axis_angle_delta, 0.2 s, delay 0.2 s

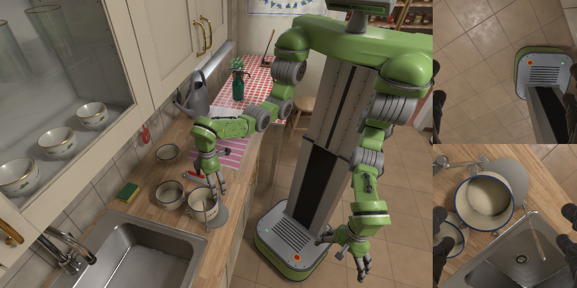R 581 -130 233, 0 0 -100, 19 98 0, 115, tips 19 -66 147, 18 65 147, -18 65 147, -18 -66 146. L 415 330 136, 0 0 -100, 0 -100 0, 126, tips 18 74 147, 18 -74 147, -18 -74 147, -18 74 147. Base. Camera 910 357 940, -45 -60 -66, -77 64 -5

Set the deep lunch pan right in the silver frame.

right position: -0.7 -2.8 0.4; rotation: -0.06 -0.30 -0.95 5.3; gripper: 12.6; thumb: 0.0 -1.9 -0.6; index: 0.0 1.9 -0.6; middle: 0.0 1.9 -0.6; ring: 0.0 -1.8 -0.6
left position: 0.0 0.0 0.0; rotation: 0.33 -0.94 -0.02 0.1
base: 0.0 0.0 0.0
